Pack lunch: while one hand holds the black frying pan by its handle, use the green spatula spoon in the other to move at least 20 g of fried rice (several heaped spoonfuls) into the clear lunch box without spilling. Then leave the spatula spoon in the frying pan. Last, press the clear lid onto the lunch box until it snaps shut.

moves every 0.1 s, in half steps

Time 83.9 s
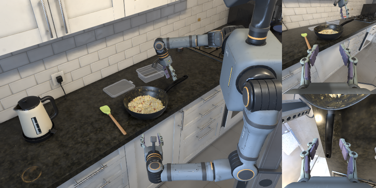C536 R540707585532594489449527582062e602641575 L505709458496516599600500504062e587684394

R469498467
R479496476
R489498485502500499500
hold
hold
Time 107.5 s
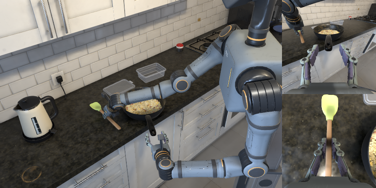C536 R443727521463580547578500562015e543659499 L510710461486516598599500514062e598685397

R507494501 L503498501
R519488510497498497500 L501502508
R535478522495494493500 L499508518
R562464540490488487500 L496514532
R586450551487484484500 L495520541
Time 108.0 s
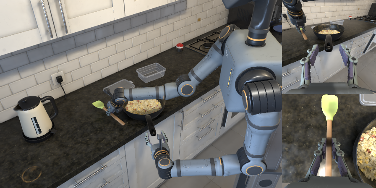C536 R450723525465584542575499566015e550666500 L509712464486516598599500514062e597685400

R604442553484480483500 L494520544
R612440547484478483500 L496518538498498501460
R615444539487476484500 L498512527500498500460
R619446531488474486500 L499508513500498500460
R621450526486472486500 L500502504500500500460
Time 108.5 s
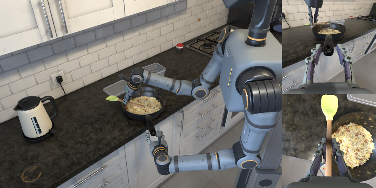C536 R475710534468591525561500579015e570679510 L508716471485515598599500515040e594685407

R624450523486472486500 L500500500498500501460
R628454521488472486500 L502498499498500501467
R629456521488470486500
R629460519489470483500
R628462517490470480500
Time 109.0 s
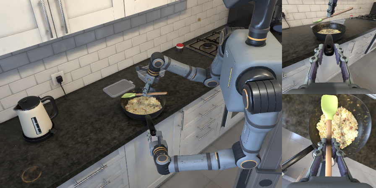C536 R503700538473596510542503591015e591679536 L508716471485516598599500515030e594685407

R623466515490472476500
R618470514490474471500
R607478514490478465500
R597486516491480463500
R571508516493486466500
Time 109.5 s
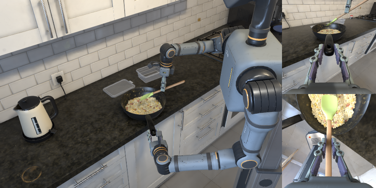C536 R527696542494600501524501597015e605648571 L508716471485516598599500515030e594685407

R543532515495492472500
R516554507497500482500
R497560499499506492500
R487558495503510501500
R481552495505514507500
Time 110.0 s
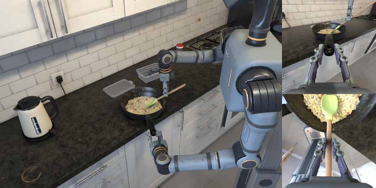C536 R530706543505600498525501597015e606660562 L508716471485516598599500515030e594684407

R476546499505514513500
R471540503508514519500
R468536507509512522500
R463534509510510524500
R461534510510510524500
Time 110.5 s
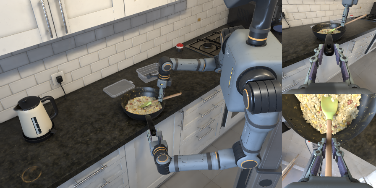C536 R522716544489599504535500594015e608668553 L508716471485516598599500515030e594684407

R460534508509510522500
R458530504508512520500
R456524503508514519500
R456516503507514517500
R460512503507512517500
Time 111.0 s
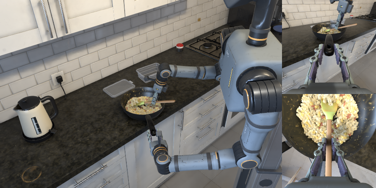C536 R512722545476596512544500590015e607675544 L508716471485516598599500515030e594684407

R467504505506508515500
R474496506506504515500
R481488508508500514500
R487486505508500514500
R493482503509500516500
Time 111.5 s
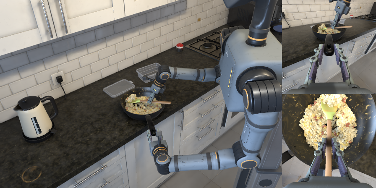C536 R507722547466593517546500589015e607677540 L508716471485516598599500515030e594685407

R498482501509500518500
R506478498510500520500
R512476493511500521500
R519474488511500521500
R524474486511500521500
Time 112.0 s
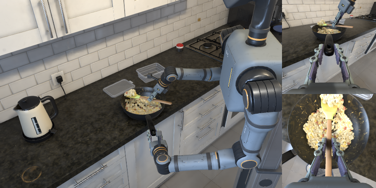C536 R509717546453585524546500589015e615675541 L508716471485516598599500515030e594685407

R523476488509500518500
R520478490506500515500
hold
R505492496502500504500
hold
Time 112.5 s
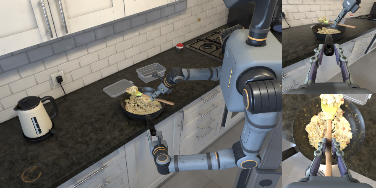C536 R512714544446580527546501589015e622673541 L508716471485516598599500515030e594685407

hold
hold
hold
hold
R503498497 L501498497
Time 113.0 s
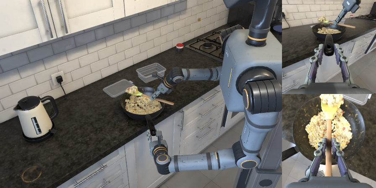C536 R512714544447580527546500589015e622673541 L508716471485516598599500515030e594685407

hold
hold
hold
hold
hold
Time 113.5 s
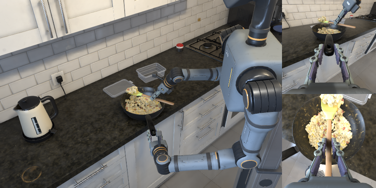C536 R512714544447580527546500589015e622673540 L508716471485516598599500515030e594685407

R502498499
R503494503501502502500
R506490510500506500500
R510484520500512500500
R513480531500518500500
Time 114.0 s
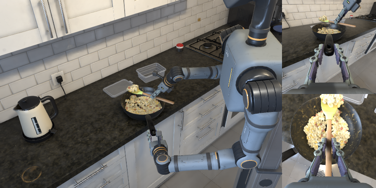C536 R513713547448580530550501586015e622672543 L508716471485516598599500515030e594685407

R515476541500522500500
R517474551502526499500 L501498497
R516476556502528499500
R515482559503530501500
R512486560501530502500
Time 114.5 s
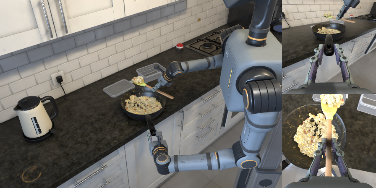C536 R515709558454580539565500576015e620662557 L508716471485516598599500515030e594685407

R512492562500528500500
R511494563500528500500
R511498565500528500500
R509500565500530500500
R508504568502530499500
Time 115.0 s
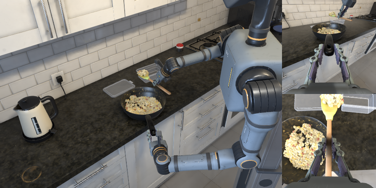C536 R518709574466580548582501557015e615652567 L508716471485516598599500515030e594685407

R506508569502530499500
R505510569503528501500
R504510572501528502500
R504510572501528502500
R502512575502528499500
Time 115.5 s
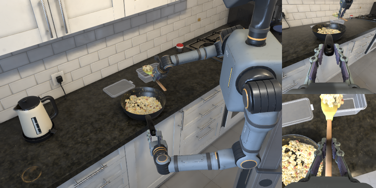C536 R518711589476581554592501539015e611652568 L508716471485516598599500515030e594685407

R502512575502528499500
R504510572500526496500
R506506567501522491500
R507500555498514479500
R511494543495504467500
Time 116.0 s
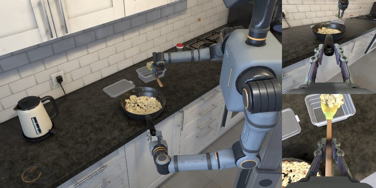C536 R519714607494582556597493521015e604657565 L508716471485516598599500515030e594685407

R513486527492494454500
R515480515490486444500
R515478509489480437500
R515476509489476435500
R515476511491474435500
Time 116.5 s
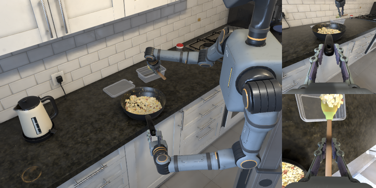C536 R522710611525583550582455535015e588662560 L508716471485516598599500515030e594685407

R514474514491470435500
R514474514493468436500
R513472516494466438500
R513474516497464439500
R511476517499462440500
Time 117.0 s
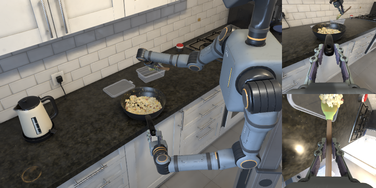C536 R524706615549568554542427555015e572662553 L508716471485516598599500515030e594685407

R512482514503458443500
R512486514507456443500
R514492514510456446500
R516498508516456448500
R518502506517456452500
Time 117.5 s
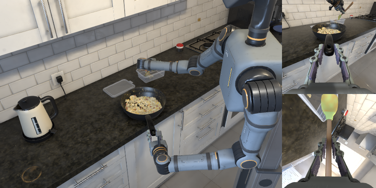C536 R527704619552543574489417555015e571667547 L508716471485516598599500515030e594685407

R519506503519460458500
R515504505517468467500
R512504502514476475500
R509500501507486486500
R506498500504492494500
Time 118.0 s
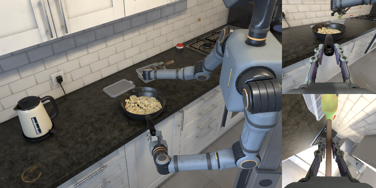C536 R529706620542524587461418542015e580672543 L508716471485516598599500515030e594685407

R504496498
hold
hold
hold
hold
